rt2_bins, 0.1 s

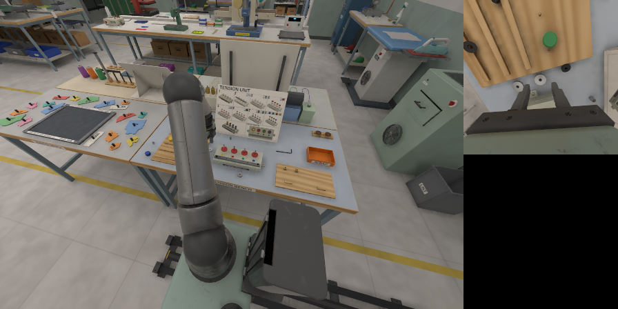R 241 -521 60, 0 0 -100, -19 -98 0, 44. Base. Camera -48 75 735, 16 -62 -77, -97 -25 0

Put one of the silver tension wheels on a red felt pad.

0 128 128 128 128 128 130 154 128 128 128
